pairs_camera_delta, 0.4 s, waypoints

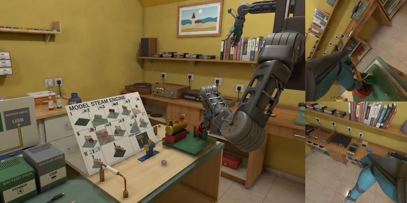R 535 -419 1493, -49 85 19, 59 16 79, 96, tips 15 -12 123, 21 106 124, 4 106 125, -13 107 122. L 287 117 1139, -27 85 45, -66 18 -73, 19, tips 15 -23 124, 15 -69 125, 6 -45 63, -10 -42 56. Base. Camera 503, 1 -97 -24

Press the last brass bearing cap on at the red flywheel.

R: position x=+0 y=+0 z=+0 rotation rx=+0.0 ry=+0.0 rz=+0.1 | L: position x=+0 y=+5 z=+1 rotation rx=+0.1 ry=+0.1 rz=+0.0 grip=-15 thumb thumb_x=+1 thumb_y=-10 thumb_z=-2 index index_x=+1 index_y=+9 index_z=-2 middle middle_x=+0 middle_y=+1 middle_z=+1 ring ring_x=+0 ring_y=+1 ring_z=+1 | base forward=+0 left=+0 turn_left=+0.0
